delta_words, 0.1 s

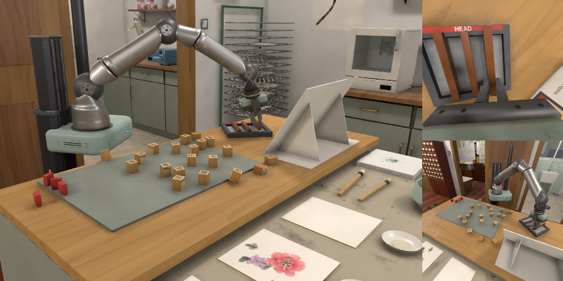R 203 416 1553, 22 97 7, 96 -23 13, 14. Base. Camera 468, 0 30 95, 100 -1 0

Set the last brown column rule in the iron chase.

R right 1 down 4 close 14 B500500500
